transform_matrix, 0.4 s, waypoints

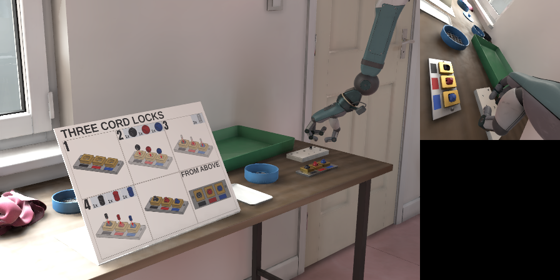R 525 -61 65, 7 -9 -99, 100 -4 7, 9, tips 17 30 106, 18 65 108, 6 43 74. Base. Camera 551 1752 563, 18 -95 -27, -98 -18 0
matrix: 0.049 0.996 0.070 0.525 0.995 -0.042 -0.094 -0.061 -0.091 0.075 -0.993 0.065; gripper: 0.009; thumb: 0.017 0.030 0.106; index: 0.018 0.065 0.108; middle: 0.006 0.043 0.074
base: 0.000 0.000 0.000

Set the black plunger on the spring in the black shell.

matrix: 0.092 0.995 0.026 0.553 0.982 -0.086 -0.166 -0.141 -0.163 0.041 -0.986 0.047; thumb: 0.017 0.029 0.107; index: 0.018 0.064 0.108
